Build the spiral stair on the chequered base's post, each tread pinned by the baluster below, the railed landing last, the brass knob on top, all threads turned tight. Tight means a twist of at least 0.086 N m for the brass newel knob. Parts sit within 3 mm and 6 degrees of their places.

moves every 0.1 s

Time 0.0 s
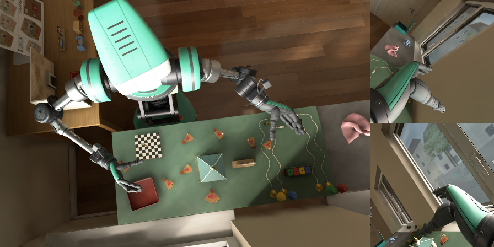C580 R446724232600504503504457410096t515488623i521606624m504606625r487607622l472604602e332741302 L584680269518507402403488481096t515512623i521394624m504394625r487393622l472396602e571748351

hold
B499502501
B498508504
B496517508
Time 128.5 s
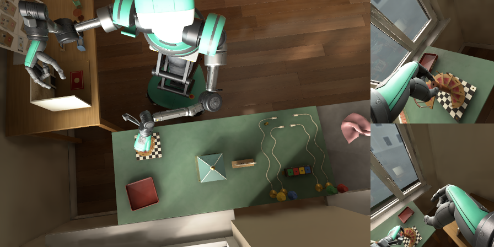C580 R378675317545568442422499438027t515517625i515576625m506544574r490540566l479539560e355718394 L439772267497600500534501594007t515469624i516439625m507455562r490457556l478458551e526750319

L500506501
L501506501
L501506500
L501505500
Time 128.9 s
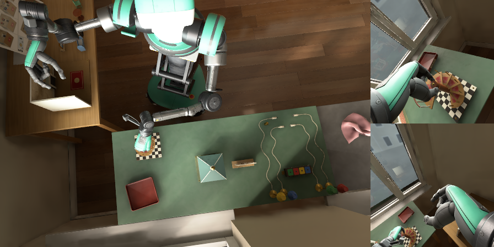C580 R378675317545568442422499438027t515517625i515576625m506544574r490540566l479539560e355718394 L439774267498600500533501594007t515469624i516438625m507455562r490457556l478458551e526751319

L501505501
hold
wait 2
L500500500t500494499i501507498
Lt500501500i500501500
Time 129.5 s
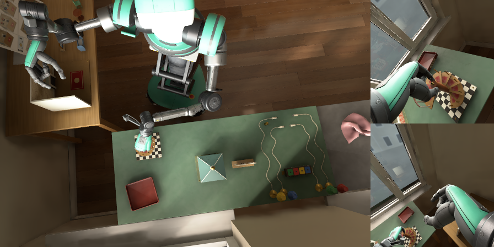C580 R378675317545568442422499438027t515517625i515576625m506544574r490540566l479539560e355718394 L439775267498600500533501594008t515469624i516438625m507455562r490457556l478458551e526751320

Li500499500
Lt500501500i500498500
Lt500502500i500498500
Lt500503500i500498500
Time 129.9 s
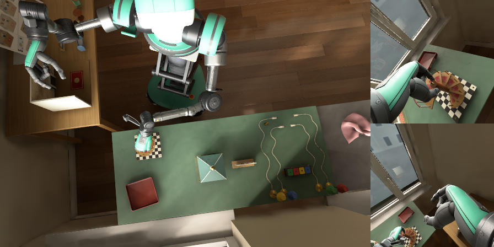C580 R378675317545568442422499438027t515517625i515576625m506544574r490540566l479539560e355718394 L440775267498600500533501594011t515471624i516435625m507455562r490457556l478458551e526751320

Lt500503500i500497500
Li500497500m500501504r500502504l501502502
L500498500i500499500m500502507r500501503l500501503
L501489500t500506500i500494500m500502508r500502507l501502505
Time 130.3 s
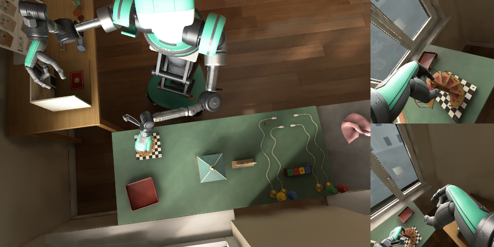C580 R378674317545568442422499438027t515517625i515576625m506544574r490540566l479539560e355718394 L440775267498600500533501594014t515474624i516432625m507457567r490458559l478459554e526751320

L501475500t500509500i500491500m499500506r500500504l500501504
L508463501501500503500m499499505r500500504
L519458501502500506500r500500502l500500502
L536464500504500511500m500500502r500500502
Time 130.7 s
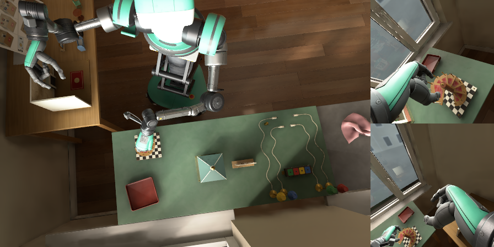C580 R378675317545568442422499438027t515517625i515576625m506544574r490540566l479539560e355718394 L444760268492600502533501594027t515482624i516424625m506456573r490459564l478460558e528748318

L552474500506500515500i499500500l501500502
L562485500507500518500r500501501
L565491501507500519500r500501501e565515523
L565497502508500520500
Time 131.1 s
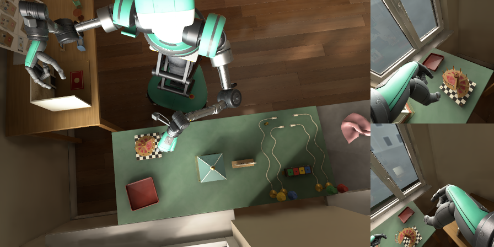C580 R378675317545568442422499438027t515517625i515576625m506544574r490540566l479539560e355718394 L468754268468594510533502594028t515483624i515424625m506457574r490459565l479460559e550753324

L565500502508500520500r500500501
L565505501508500520500
L564509501508500520500
L559513501507500518500
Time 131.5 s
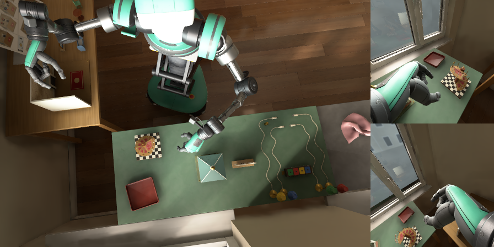C580 R378674317545568442422499438027t515517625i515576625m506544574r490540566l479539560e355718394 L493756269443580519533501594028t515483624i515424625m506457574r490459566l479460559e573757340

L551515501506500516500
L541515501505501513500
L532512500504501510500
L519507500502500506500
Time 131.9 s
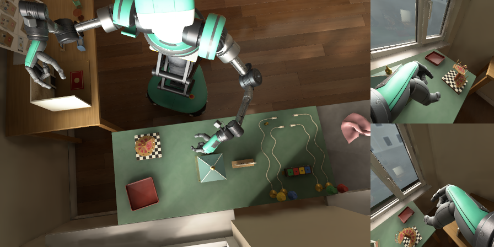C580 R378674317545568442422499438027t515517625i515576625m506544574r490540566l479539560e355718394 L508760269431568524534501594028t515483624i515424625m506457574r490459566l479460559e581760352

hold
L501501501501500500500
hold
L500500500
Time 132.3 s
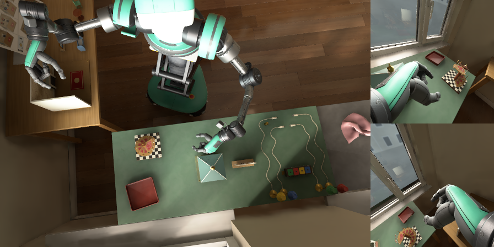C580 R378674317545568442422499438027t515517625i515576625m506544574r490540566l479539560e355718394 L509761270430567525534501594028t515483624i515424625m506457574r490459566l479460559e581761353

B500501503
B500504511
B500507523
B499511535
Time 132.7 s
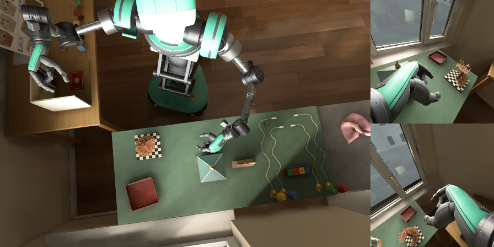C580 R384675312548568444424499434027t515517625i515576625m506544574r490540566l479539560e357718390 L516761271429567522530500595028t515483624i515424625m506457574r490459566l479460559e584761356

B499514545
B498517554
B498519562
B498522569
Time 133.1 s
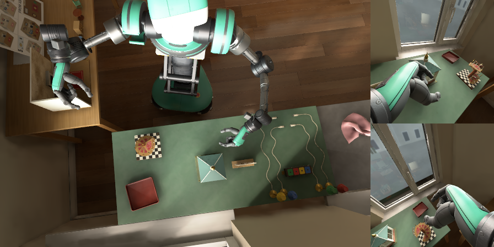C580 R409675296556568452436499423027t515517625i515576625m506544574r490540566l479539560e368718371 L546761277427567510514500599028t515483624i515424625m506457574r490459566l479460559e598761371

B498523575
B497525580
B497526583
B497526585
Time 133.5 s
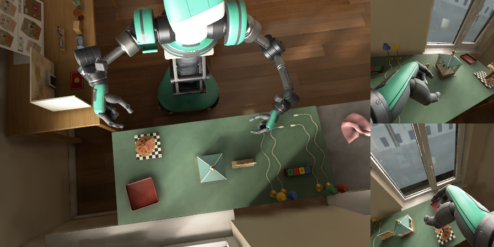C580 R448675281565568466455499411027t515517625i515576625m506544574r490540566l479539560e391718345 L586761293426567493491500600028t515483624i515424625m506457574r490459566l479460559e615761396

B497526584
B497526583
B497525579
B497523574
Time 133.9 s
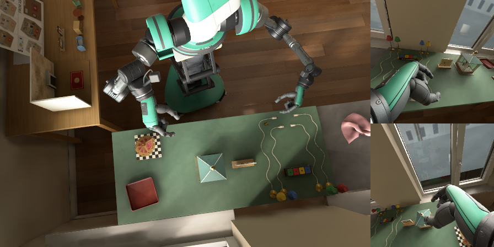C580 R490675276571568482477499403027t515517625i515576625m506544574r490540566l479539560e420718324 L622761319430567476468500595028t515483624i515424625m506457574r490459566l479460559e626761426

B498521568
B499518561
B499516552
B499513542
